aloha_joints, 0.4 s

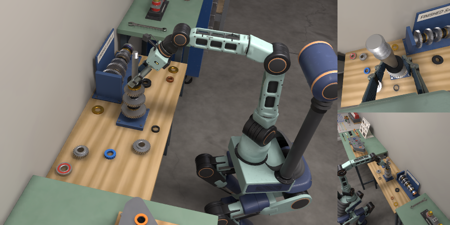R joints -33 0 -49 91 0 54 0, 557 -151 231, 56 -16 -81, -28 -96 0, 58. Torso joints 13. Base. Camera 639 1014 1136, -15 -72 -68, -99 12 9
[-0.574, -0.001, -0.853, 1.581, 0.000, 0.937, 0.001, 0.42, 0.013, 0.000, 0.000, 0.000]

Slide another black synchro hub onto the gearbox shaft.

[-0.569, -0.004, -0.850, 1.627, 0.001, 0.897, 0.000, 0.36, 0.013, 0.000, 0.000, 0.000]
